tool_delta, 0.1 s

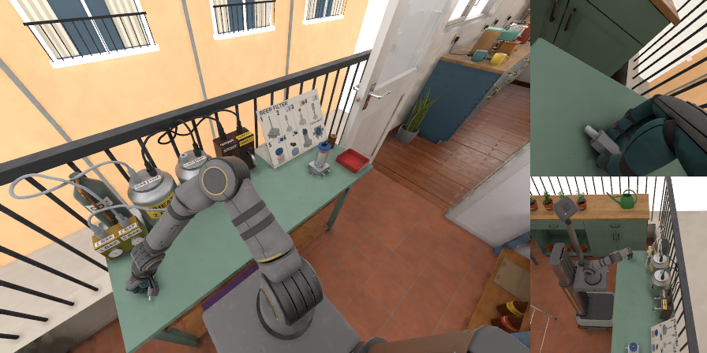R -375 716 176, 15 99 3, -96 16 -21, 16, tips 13 22 105, 18 51 105, 3 51 105. Base. Camera 1490, 0 73 69, 100 0 0

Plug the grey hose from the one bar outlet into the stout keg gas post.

R498494480497495502484t501520494i500490497m500493497
